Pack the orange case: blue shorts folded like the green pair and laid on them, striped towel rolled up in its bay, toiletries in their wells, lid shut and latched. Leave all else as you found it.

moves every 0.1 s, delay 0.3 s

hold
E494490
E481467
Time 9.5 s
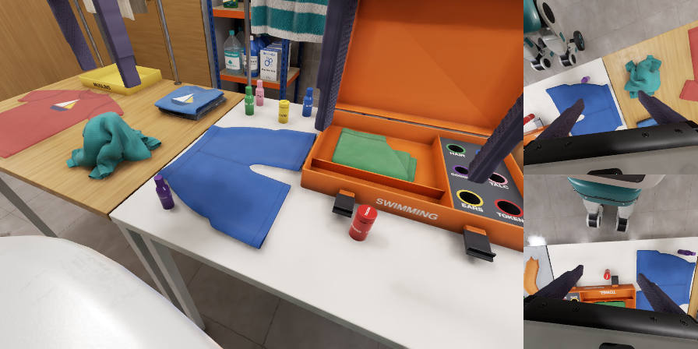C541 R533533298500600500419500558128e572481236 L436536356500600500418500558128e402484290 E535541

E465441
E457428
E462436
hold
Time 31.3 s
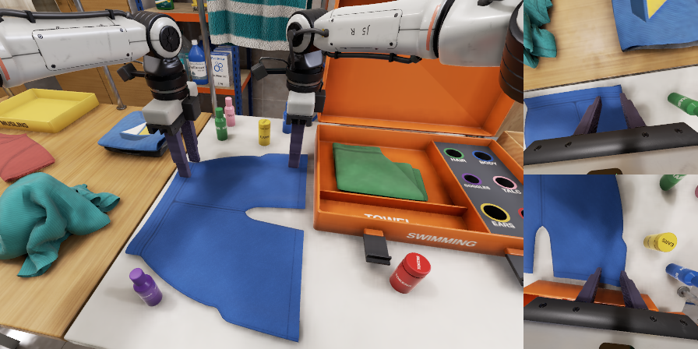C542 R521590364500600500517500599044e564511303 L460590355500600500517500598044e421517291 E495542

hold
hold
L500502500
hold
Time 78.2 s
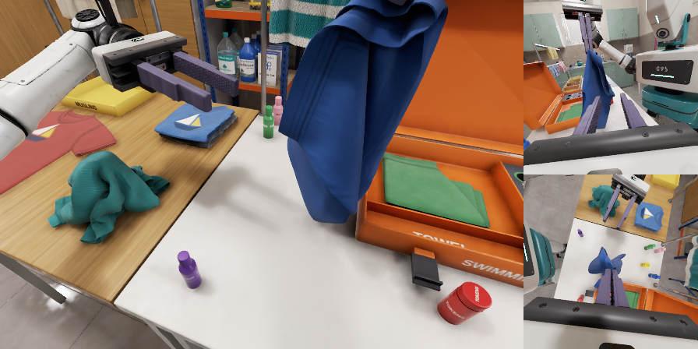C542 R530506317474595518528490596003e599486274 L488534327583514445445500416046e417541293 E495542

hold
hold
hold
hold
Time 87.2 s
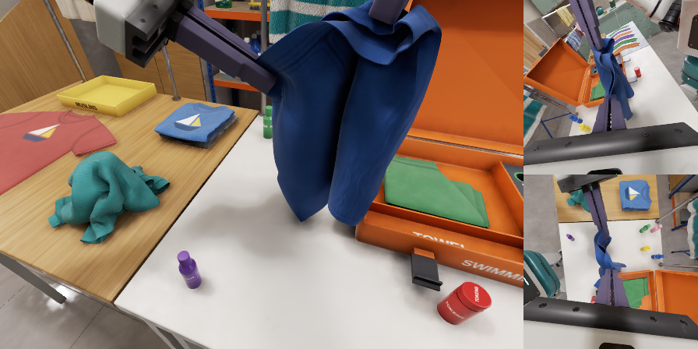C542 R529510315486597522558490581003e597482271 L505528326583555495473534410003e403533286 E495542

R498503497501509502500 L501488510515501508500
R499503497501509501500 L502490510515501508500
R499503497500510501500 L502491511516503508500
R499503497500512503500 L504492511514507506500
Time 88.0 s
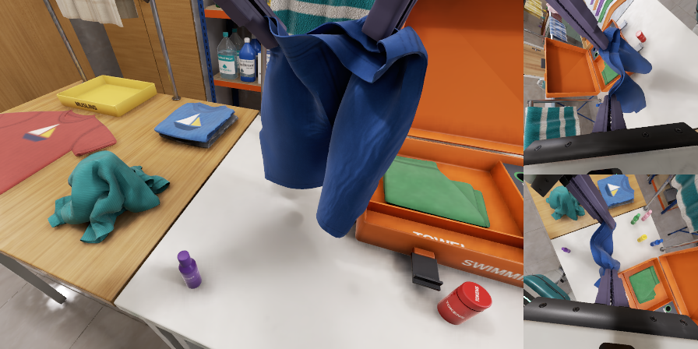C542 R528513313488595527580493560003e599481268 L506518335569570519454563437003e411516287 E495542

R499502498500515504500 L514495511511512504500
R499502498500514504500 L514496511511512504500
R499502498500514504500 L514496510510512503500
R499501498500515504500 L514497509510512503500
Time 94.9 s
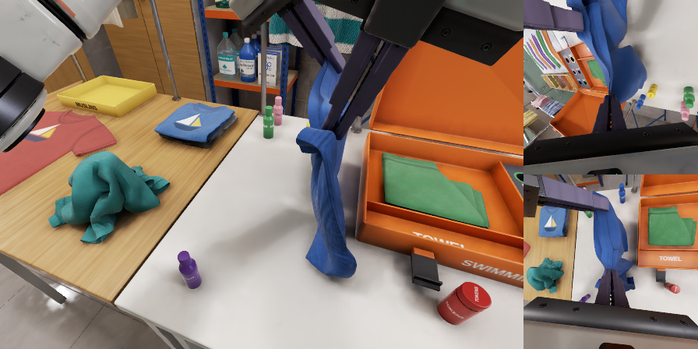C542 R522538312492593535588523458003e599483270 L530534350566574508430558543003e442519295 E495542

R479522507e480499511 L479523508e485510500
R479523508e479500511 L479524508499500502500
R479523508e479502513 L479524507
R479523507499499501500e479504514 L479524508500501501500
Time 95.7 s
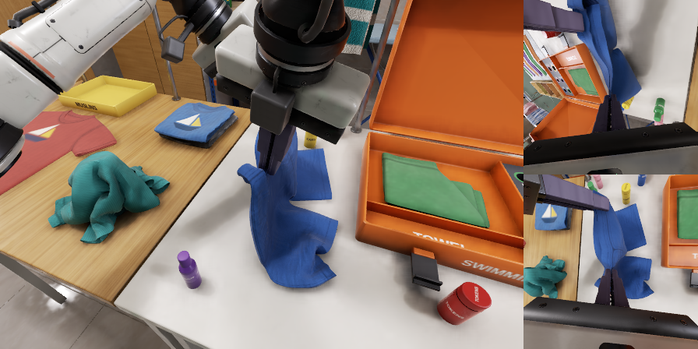C542 R503559319491594533588523458003e582484282 L512555357564577507429555544003e429531295 E495542

R482520506 L482521507500500503500
R483520506500500501500 L482521507501500503500
R482519506500500502500 L483521506501500503500
R482518507499500502500 L483521506500501503500
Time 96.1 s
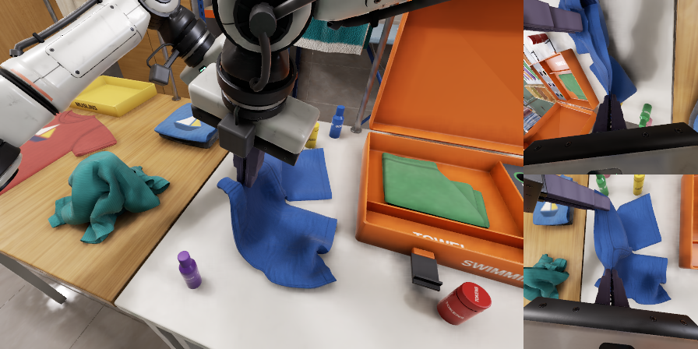C542 R494568322490594533588523459003e573487288 L503565360562578506428554544003e425536295 E495542

R483518507 L483520507500501503500
R483519506500500501500 L483521506500500503500
R484518506500500502500 L483521506
R484518506 L484520507501500502500
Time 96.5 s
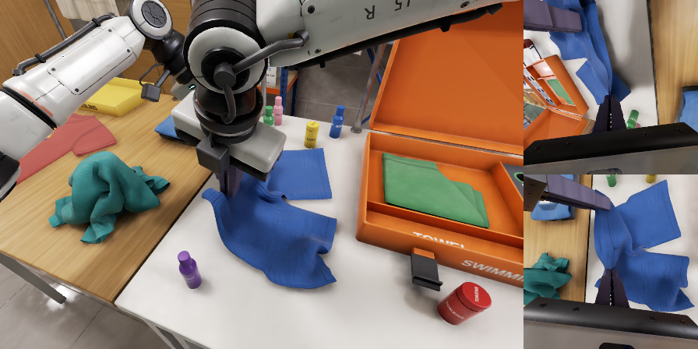C542 R487576325489594532588524458003e565491292 L496573363559580506426551545003e423539295 E495542

R484518506 L484520506501501503500
R485516505500500501500 L485518505500501503500
R491509503 L491511503
hold
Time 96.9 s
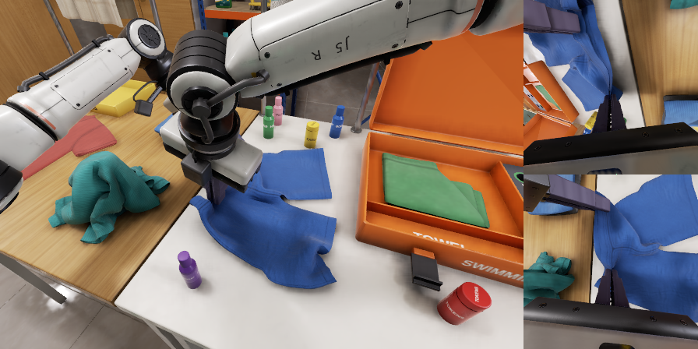C542 R480584328488594531587525458003e557497295 L489582366557582506425548545003e422543294 E495542

R500500499
hold
R500500500
R500500500500500500510
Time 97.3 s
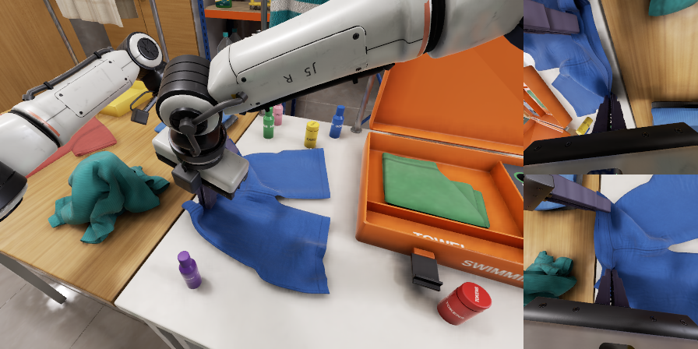C542 R475589329487594531587526458003e553500297 L484588367554584505424546546003e422544294 E495542

R500500500499500499500
R499500501498499498523
R499499500497499498500
R500498500497500498517
R501498500498500498500
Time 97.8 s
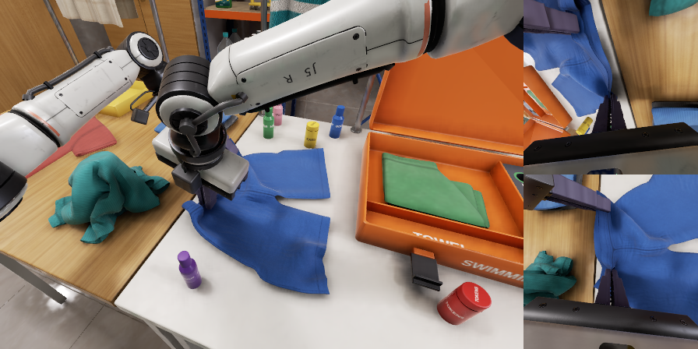C542 R475589329487594530587525458003e553500297 L484588367554584505424546546003e422544294 E495542

R501497499498500498500
R502493499498498497500
R503488498498495498500
R505483495499494498500
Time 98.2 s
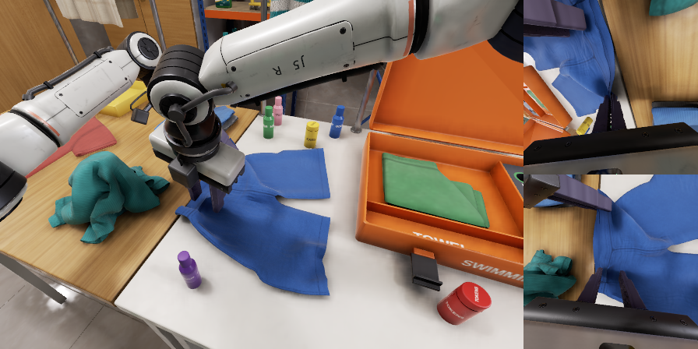C542 R475589329490596526588521458040e552501297 L484588367554584505424546546003e422544294 E495542

R508479494499495498500
R508479493499495498500
R510483492498494497500
R512487492498490497500
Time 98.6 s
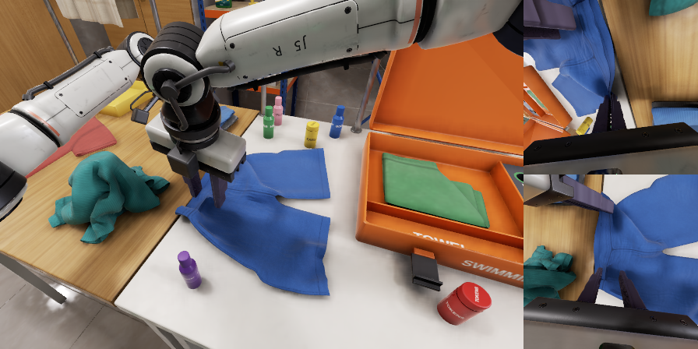C542 R476584328492597523591516463040e553500297 L484588367554584505424546546003e422544294 E495542

R513490491499486497497
R516491489499485496500
R518492488499485496500
R521493487499484496500
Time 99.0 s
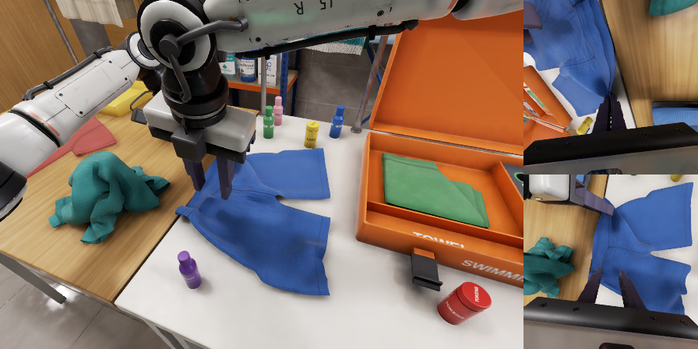C542 R480576325493598521595513471040e558497295 L484588367554584505424546546003e422544294 E495542

R522493486498484496497
R523494485498484496500e521496495
R523495485499484496500
R522496486499485496500
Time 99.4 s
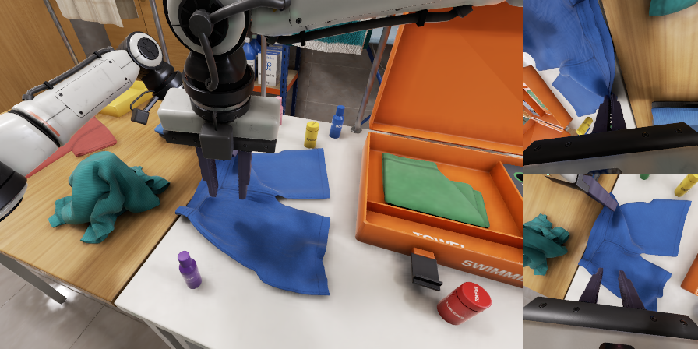C542 R489572319494598518600507497037e566495295 L484588367554584505424546546003e422544294 E495542

R520497486498485496496
R518498487498484496500
R516499488499484496500
R513500489498485497500
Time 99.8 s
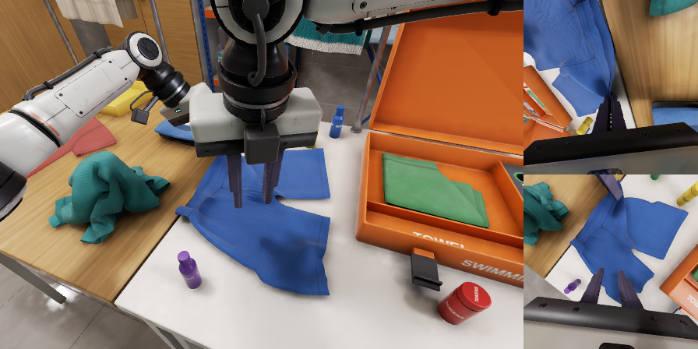C542 R498570313495599515598502519034e576494292 L484588367554584505424546546003e422544294 E495542

R511501490497485498500
R510503490497485498500
R510504490498485498497
R510505491498486499500
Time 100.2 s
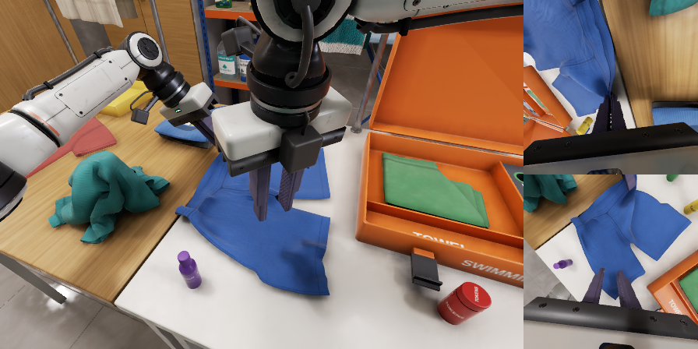C542 R506569307497599512589497545030e582496292 L484588367554584505424546546003e422544294 E495542

R509506491497486499496
R508507491497485498500
R507509491498485498500
R506510492498485498500
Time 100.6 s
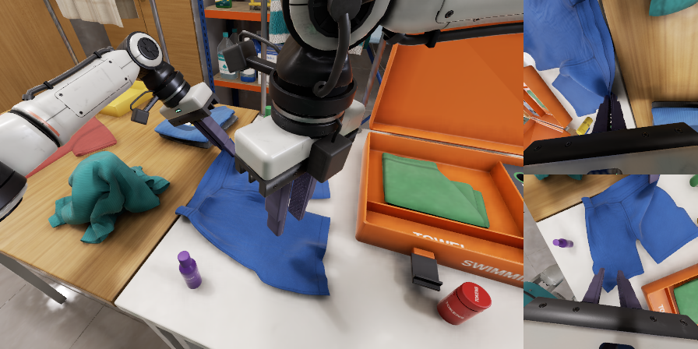C542 R511571303497600508576497565027e587499292 L484588367554584505424546546003e422544294 E495542

R506511492497485498500
R505512493497486498500e502505502
R504511494498487499500
R502507496499492499500
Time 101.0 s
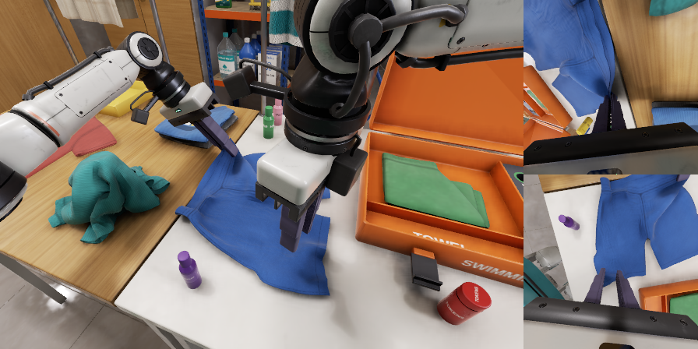C542 R514575299498600504559498581026e590502293 L484588367554584505424546546003e422544294 E495542

R500502499499497500500
hold
hold
R500505497500499500490
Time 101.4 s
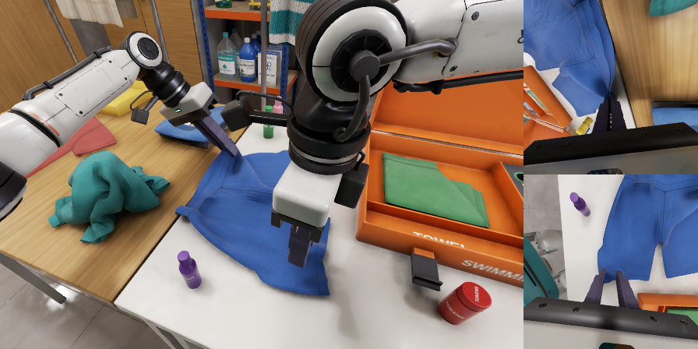C542 R516579296500600500543500590026e590505294 L484588367554584505424546546003e422544294 E495542

R500510494500497500483
R500511493501496500500
R501511493500496500474
R501511493500497500500
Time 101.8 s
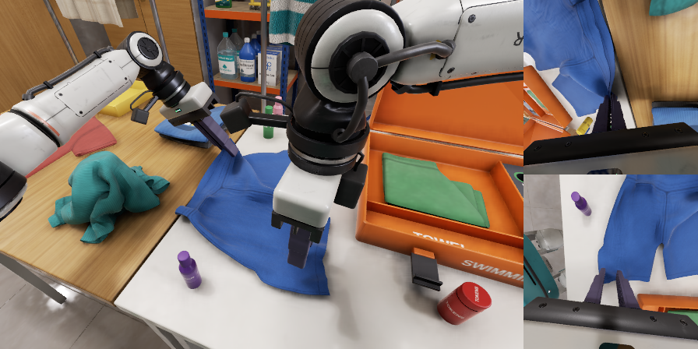C542 R515579296500600500542500591026e590505294 L484588367554584505424546546003e422544294 E495542

R500511493500497500500
R500511496
R501510498500499500500
R501510499
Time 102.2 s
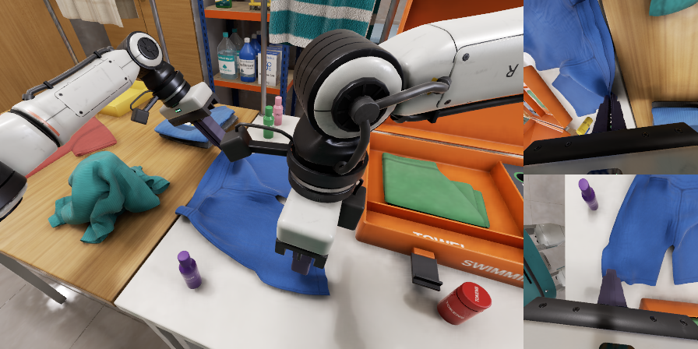C542 R516584293500600500537500593000e590507295 L484588367554584505424546546003e422544294 E495542

R500510499
R500510499
R500509499
R500505497
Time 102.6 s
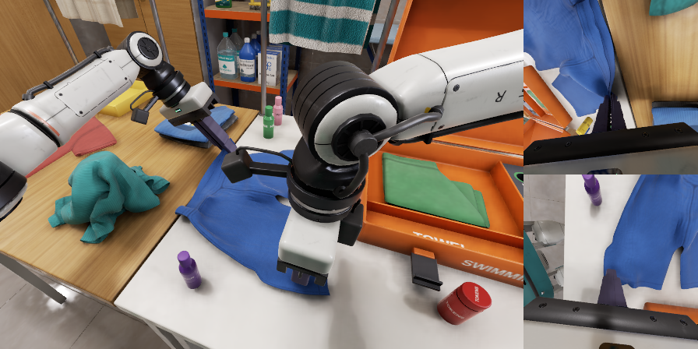C542 R516590291500600500535500594000e590509296 L484588367554584505424546546003e422544294 E495542

R499502494
R498500493
R498500493
R498500493
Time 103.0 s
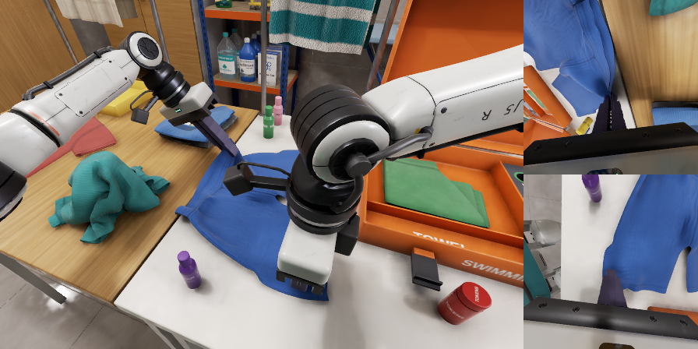C542 R516593291500600500535500594000e589511297 L484588367554584505424546546003e422544294 E495542

R498500493
R498500493
R498500493
R498500492
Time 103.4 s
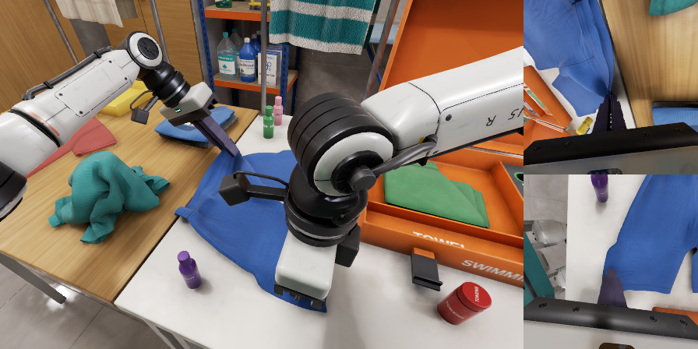C542 R515593288500600500535500594000e588510297 L484588367554584505424546546003e422544294 E495542

R499500492
R499500493
R498499494500500500510
R498494497500500500507
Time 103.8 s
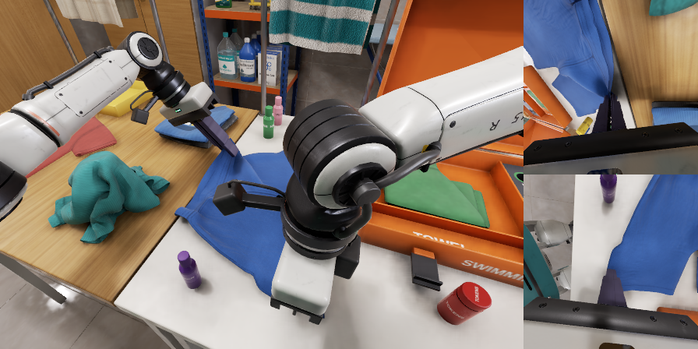C542 R514593284500600500535500594000e586510298 L484588367554584505424546546003e422544294 E495542

R500488500500500500510
R501485501e504491495
R501485503500500500506e504490494
R503485512
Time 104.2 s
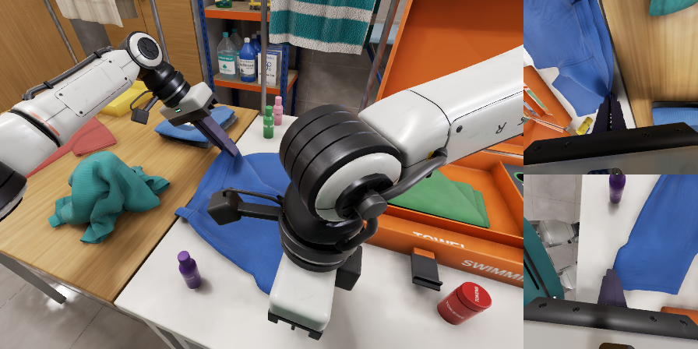C542 R514593282500600500535500594000e585509298 L484588367554584505424546546003e422544294 E495542

R506486521499500500505
R508487524 L500500501
R507488525500500500505
R507487525
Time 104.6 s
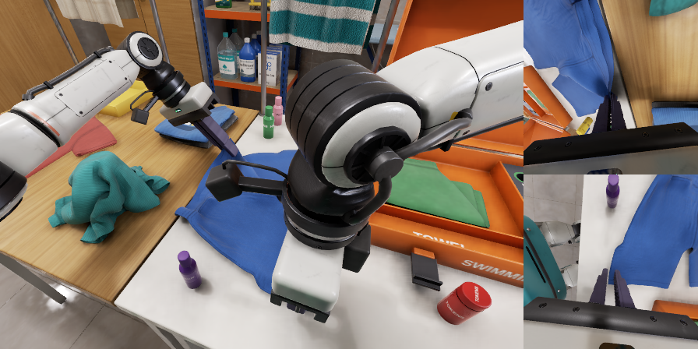C542 R514585284500600501535499594015e588505295 L484588367554584505424546546003e422544294 E495542

R507487524501500499505
R507487525
R507487525500500500505
R508487525
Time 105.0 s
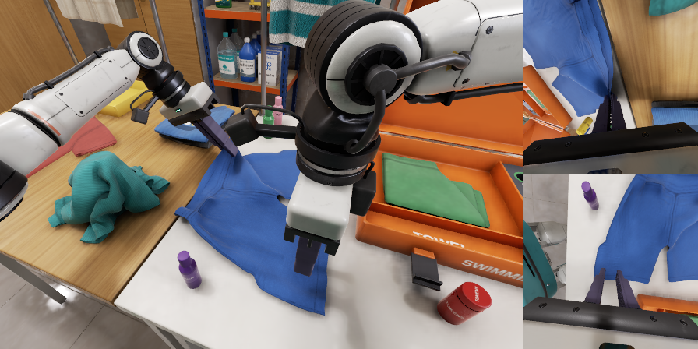C542 R517579295499600500535501594025e593507294 L484588367554584505424546546003e422544294 E495542

R508488525
R506492528501498500500
R506498532501496500504e497502502
R506501533500496499500
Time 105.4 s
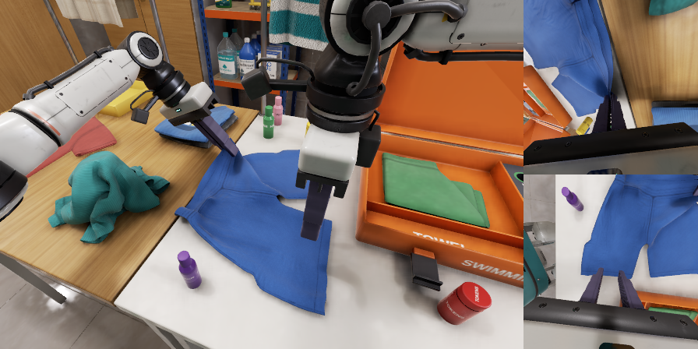C542 R520574305500600499535501594035e595507293 L484588367554584505424546546003e422544294 E495542

R506500533501496500500
R506500533501496500500
R507500534501496500505
R506500533500495500500
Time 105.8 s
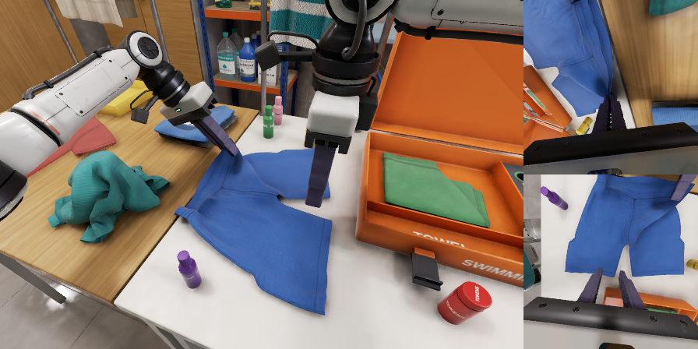C542 R524571320500600499530501595039e594508294 L484588367554584505424546546003e422544294 E495542

R506500531501496500500
R503500519501498500500
R501500506
hold
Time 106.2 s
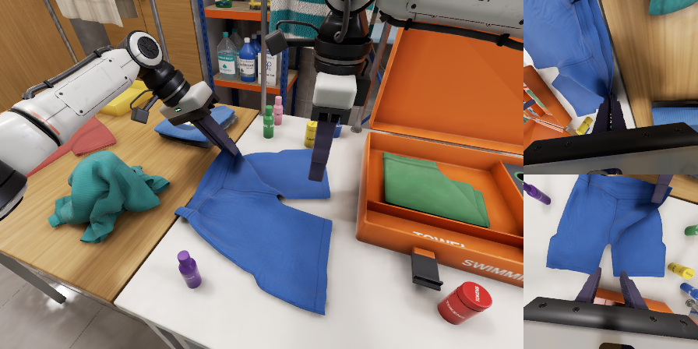C542 R527571335500600499524501597044e591511296 L484588367554584505424546546003e422544294 E495542

hold
R502502512501499500497
R504504525500497500500
R504506528500497500500
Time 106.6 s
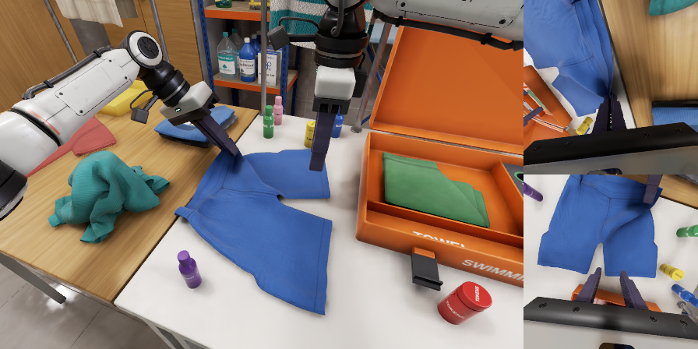C542 R528571340500600500522500598044e589512297 L484588367554584505424546546003e422544294 E495542

R503506526501497500500
R503506524501497500497
R503507522501497499497
R503507520501497499500
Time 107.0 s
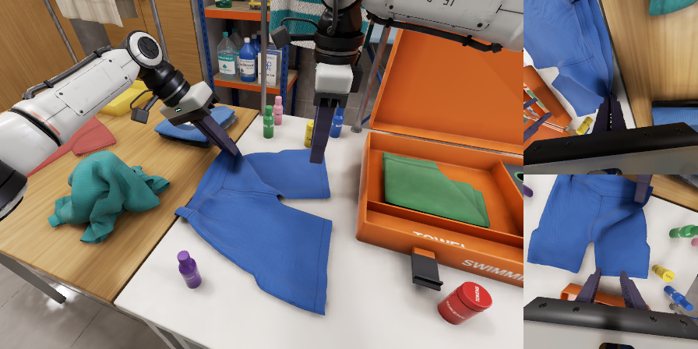C542 R529573347500600499519501598044e585514300 L484588367554584505424546546003e422544294 E495542

R503507518500497500500
R503508516500497500500
R502509514501497500500
R501509512
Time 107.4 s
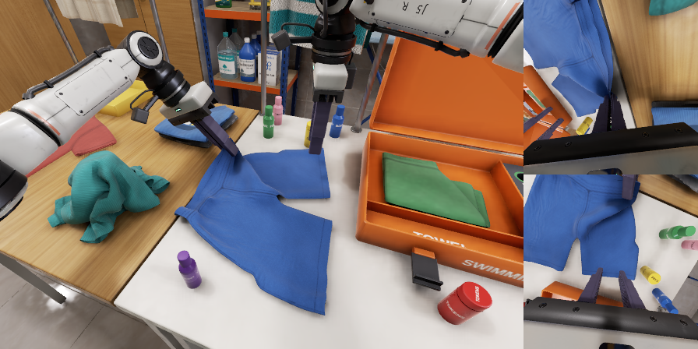C542 R530576358500600500514500599038e579516302 L484588367554584505424546546003e422544294 E495542

R501510510501500500497
R501511509500500500497
R501511509
R501511507
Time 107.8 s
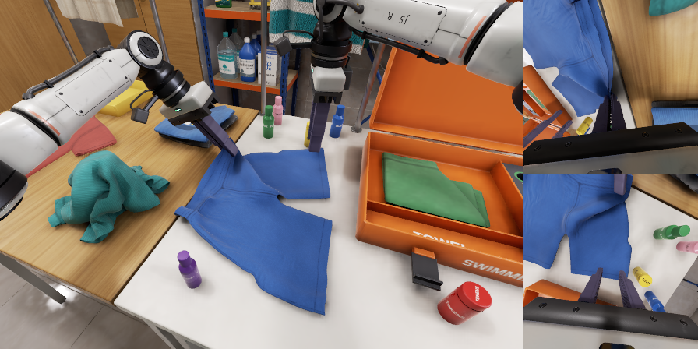C542 R531579364500600500510500599038e575519304 L484588367554584505424546546003e422544294 E495542

R500512504
R500511502
R500511500
R500511500
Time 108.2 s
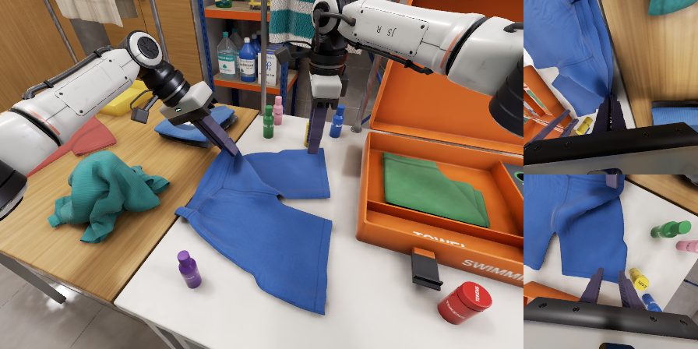C542 R532585368500600499510501599035e572522305 L484588367554584505424546546003e422544294 E495542

R500511500
R500510500
R500509500
R500506500
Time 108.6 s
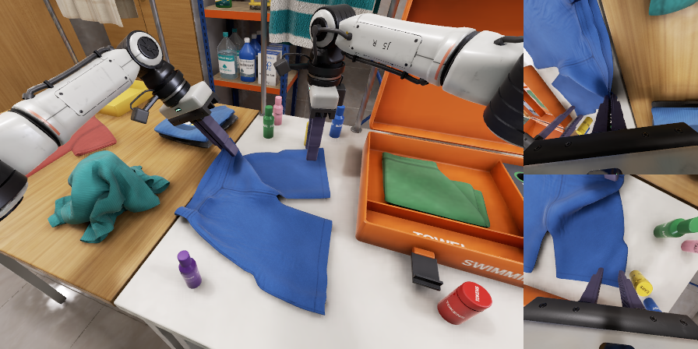C542 R532590369500600500510500600035e572525305 L484588367554584505424546546003e422544294 E495542

hold
hold
R500501500500500500493
hold
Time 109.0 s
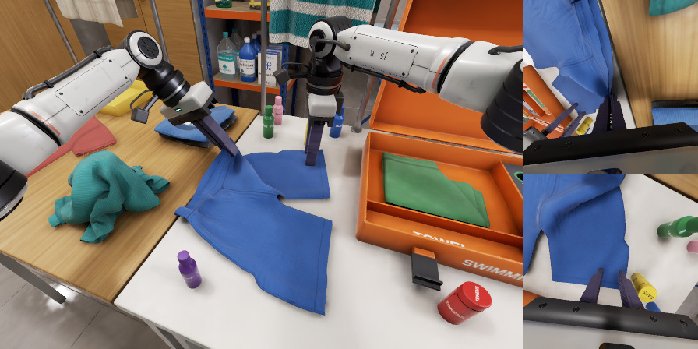C542 R532593369500600500510500600035e573526306 L484588367554584505424546546003e422544294 E495542

hold
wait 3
R500501500500500500496
hold
R500501500500500500493
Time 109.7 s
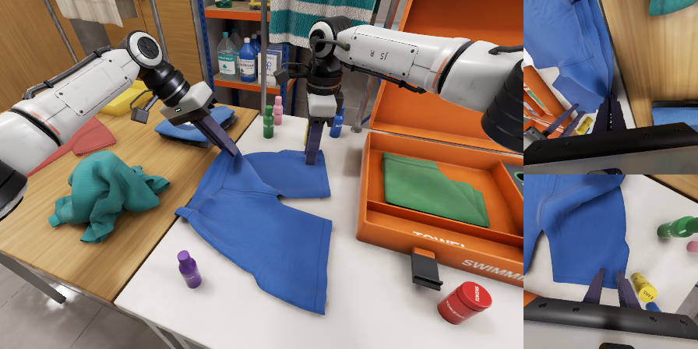C542 R532593369500600500510500600029e573526306 L484588367554584505424546546003e422544294 E495542

hold
R501501500500500500496
hold
hold
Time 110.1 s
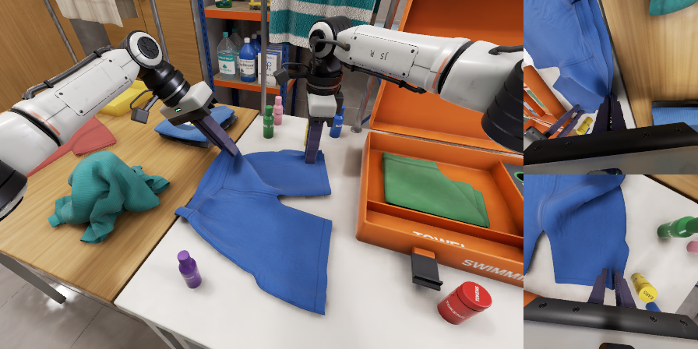C542 R532593369500600500510500600018e573526306 L484588367554584505424546546003e422544294 E495542

R500501500500501500495
hold
hold
R500501500500499500497
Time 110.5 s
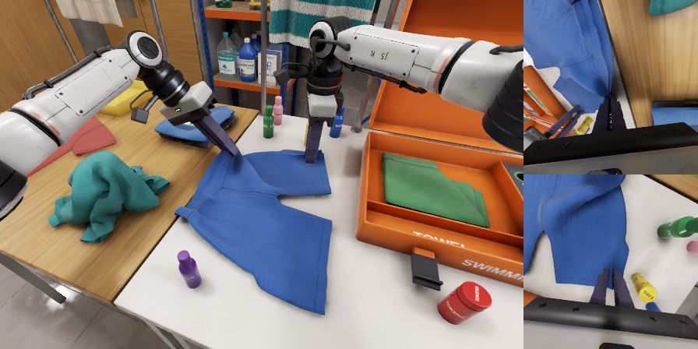C542 R532593368500600500510500600014e573526306 L484588367554584505424546546003e422544294 E495542

hold
R501501500500500500505
R501501500500500500495
R500501500
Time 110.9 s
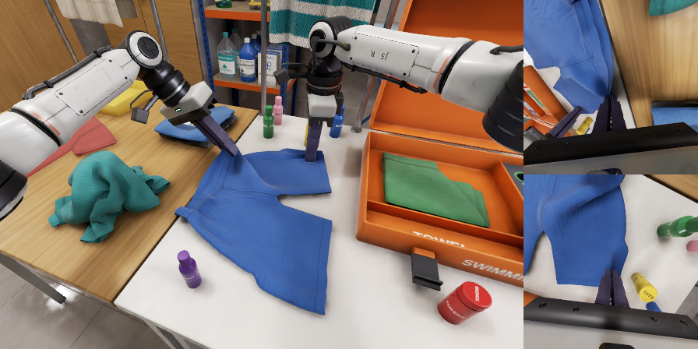C542 R532593368500600500510500599003e573526306 L484588367554584505424546546003e422544294 E495542

hold
hold
hold
hold
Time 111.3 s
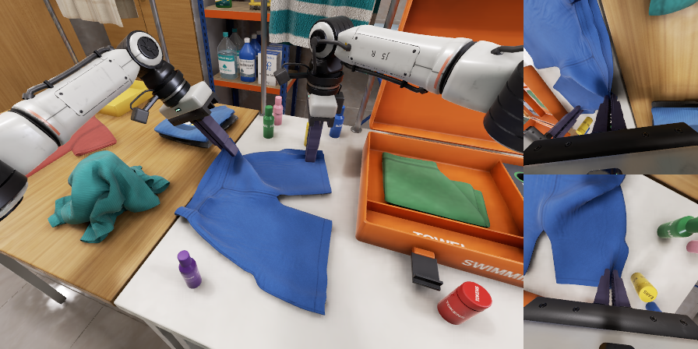C542 R532593368500600500510500600004e573526306 L484588367554584505424546546003e422544294 E495542

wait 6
R501498497500501500500 L499498500504505499500e494498498
R503494494501502499500 L498496499508511497500
R503491493502502499500e512490496 L497494498509513496500
R502490493502501500500e511488496 L497494498508512496500
R502490492501501500500e510491496 L497495497508512496500
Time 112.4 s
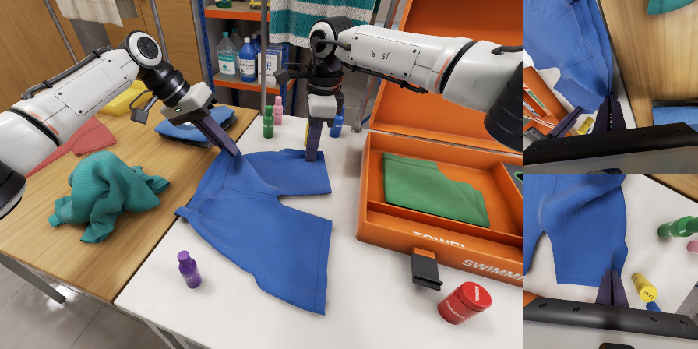C542 R532593368500600500510500599002e574526305 L484588367555583506426545549003e421544294 E495542

R502490491501502500500 L498495497509513496500
R501490491502502499500 L498494496509513496500
R501489491 L498493495508513496500
R501489490501501499500 L497493495508513496500
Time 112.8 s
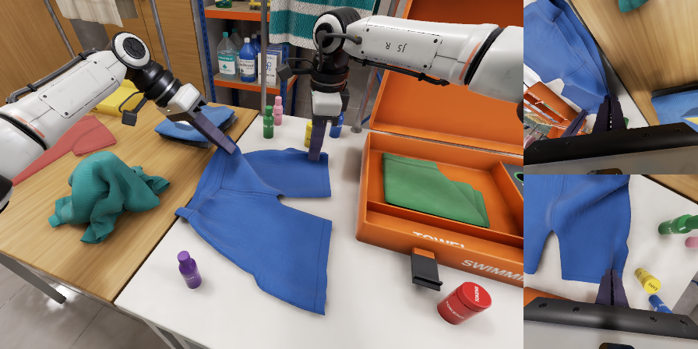C542 R533589365501600503513497599002e579522304 L482585366561579505440542568003e418545293 E495542

R501489489501502500500 L497493495508512497500
R501488488502502500500 L497493494508511497500
R501488488502502500500 L498493493509511498500
R500487487501502499500 L497492493509510498500
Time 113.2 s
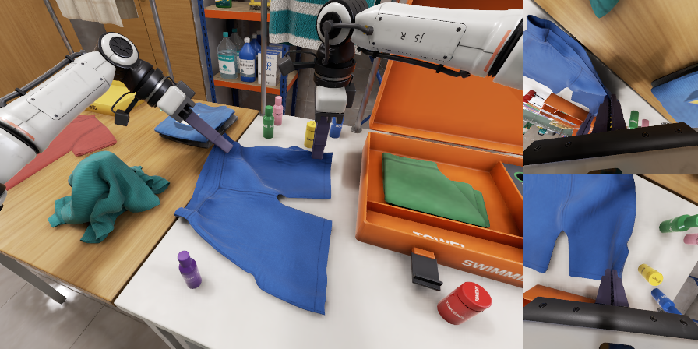C542 R534584360502600506515494599002e583519302 L481582364567575503458534584003e416547292 E495542

R500487486501502499500 L497491492509510498500
R500486485501502500500 L497491491509510497500
R499486484501502500500 L496491491509510498500
R499486484502502499500 L496492490508510498500
